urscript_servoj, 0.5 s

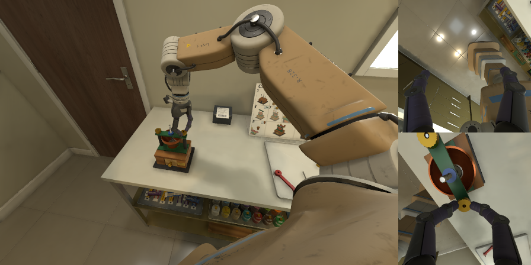R joints 117 16 -131 69 -66 34 -144, 493 -260 191, 1 1 -100, 28 -96 -1, 18, tips 0 -18 145, 0 16 145. L joints 170 22 -142 99 -78 66 -131, 317 298 438, 0 0 -100, 0 -100 0, 126, tips 0 75 146, 0 -74 147. Torso joints 514. Base. Head -36 42. Camera 89 -49 590, 60 -44 -67, -58 -81 0
servoj([2.0347, 0.2785, -2.2781, 1.2111, -1.1604, 0.5962, -2.5176]) # right
rq_move(219) # right
set_thumb([0.000, -0.018, 0.145]) # right
set_index([0.000, 0.016, 0.145]) # right
servoj([2.9625, 0.3754, -2.4850, 1.7337, -1.3642, 1.1434, -2.2814]) # left
rq_move(0) # left
set_thumb([0.000, 0.075, 0.146]) # left
set_index([0.000, -0.074, 0.147]) # left
set_torso([0.514])
set_base([0.000, 0.000, 0.0000])
set_head([-0.6230, 0.7292])

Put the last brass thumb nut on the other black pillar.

servoj([1.9673, 0.3026, -2.1329, 1.1586, -1.2975, 0.5009, -1.8402]) # right
rq_move(249) # right
set_thumb([0.000, 0.001, 0.137]) # right
set_index([0.000, -0.011, 0.132]) # right
servoj([2.9618, 0.3744, -2.4860, 1.7321, -1.3642, 1.1439, -2.2827]) # left
set_base([0.000, 0.000, 0.0001])
